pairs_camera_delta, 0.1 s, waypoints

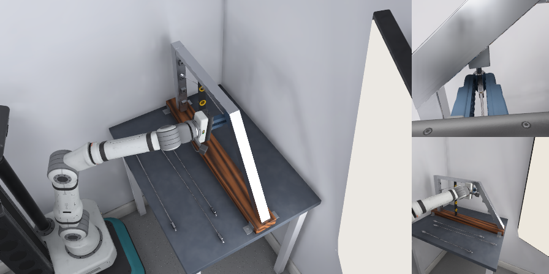R 71 -64 1339, 85 -30 42, -12 69 72, 12. Base. Camera 1322, -1 -64 -77

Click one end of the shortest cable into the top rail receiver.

position x=+4 y=+5 z=-4 rotation rx=+0.0 ry=+0.3 rz=+0.0 grip=-12 | base forward=+0 left=+0 turn_left=+0.0
